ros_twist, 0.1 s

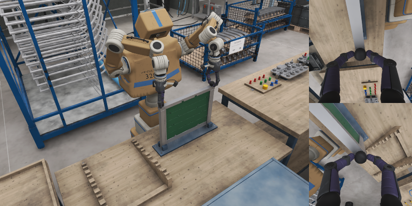R 408 -183 1082, 0 0 -100, 73 -68 0, 29, tips 0 -22 146, 0 23 146. L 407 179 1082, 0 0 -100, -100 10 0, 28, tips 0 22 146, 0 -23 147. Base. Camera 1250 -709 1779, -71 41 -57, 53 85 -5

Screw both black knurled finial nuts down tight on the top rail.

right_twist: {linear: {x: -0.005, y: 0.001, z: 0.004}, angular: {x: 0.00, y: 0.01, z: -0.11}}
right_gripper: {position: 0.023}
right_thumb: {thumb_x: 0.000, thumb_y: 0.000, thumb_z: 0.000}
right_index: {index_x: 0.000, index_y: 0.000, index_z: 0.000}
left_twist: {linear: {x: 0.004, y: 0.000, z: -0.001}, angular: {x: 0.00, y: 0.00, z: -0.11}}
left_gripper: {position: 0.022}
left_thumb: {thumb_x: 0.000, thumb_y: -0.030, thumb_z: -0.014}
left_index: {index_x: 0.000, index_y: 0.042, index_z: -0.019}
cmd_vel: {linear: {x: 0.000, y: 0.000}, angular: {z: 0.00}}
